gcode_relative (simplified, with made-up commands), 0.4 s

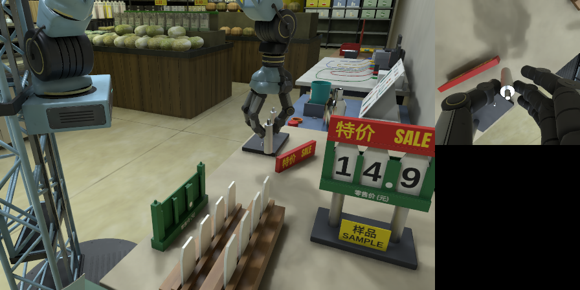R 614 -182 144, 0 -1 -100, -100 6 0, 19, tips 0 -23 176, 30 31 178, 0 19 180, -30 31 178. Camera 228 -975 466, 26 88 -40, 96 -28 0

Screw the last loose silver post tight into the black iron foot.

G91 G1 X27.1 Y89.9 Z4.4 A0.3 B0.1 C7.7 S4.1
